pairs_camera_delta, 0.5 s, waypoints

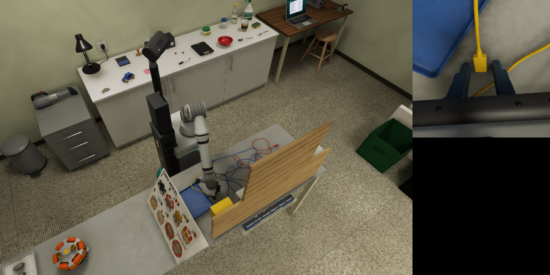R 55 361 1584, 17 64 75, 22 -77 60, 32. Base. Camera 1481, -1 -62 -78

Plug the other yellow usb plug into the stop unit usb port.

position x=-12 y=-4 z=-1 rotation rx=-3.3 ry=+12.5 rz=-9.2 | base forward=+0 left=+0 turn_left=+0.0
